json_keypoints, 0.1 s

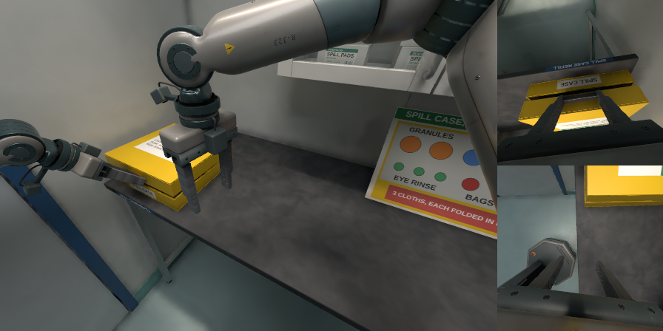R 453 66 178, 0 0 -100, 75 -66 0, 80. L 627 341 90, 54 -33 -77, 52 85 0, 80. Base. Head -2 36. Camera 141 -2 479, 81 -3 -59, -4 -100 0
{"right": {"points": [452.9, 66.3, 298.4, 415.2, 99.1, 178.3, 490.7, 33.0, 178.5]}, "left": {"points": [561.9, 380.3, 183.3, 653.0, 383.2, 90.6, 600.7, 298.0, 90.4]}, "base": [0.0, 0.0, 0.000], "head": [-0.036, 0.629]}

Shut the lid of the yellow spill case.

{"right": {"points": [453.4, 66.5, 298.1, 415.8, 99.3, 178.0, 491.1, 33.1, 178.2]}, "left": {"points": [562.3, 381.1, 174.3, 650.9, 381.8, 80.5, 600.6, 301.5, 80.3]}, "base": [0.0, -0.1, 0.000]}
